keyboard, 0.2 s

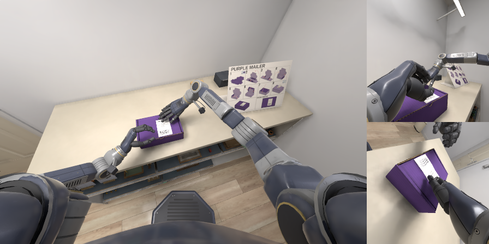R -38 591 476, -10 97 24, -91 1 -41, 30, tips 56 104 74, 26 145 95, 1 154 101, -18 144 97, -39 121 88. L -146 500 288, 86 36 36, 1 69 -72, 20, tips 14 -30 124, 20 -64 125, 4 -64 125, -12 -65 122, -28 -67 109. Base. Head 0 54. Camera 651, 0 81 59, 100 0 0

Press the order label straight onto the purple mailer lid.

R> s1 x16 index -1 -2 1 middle 1 0 1 L> a1 z2 thumb 1 3 0 index 1 -3 0 middle 0 -2 0 ring 0 -3 0 little 0 -3 0
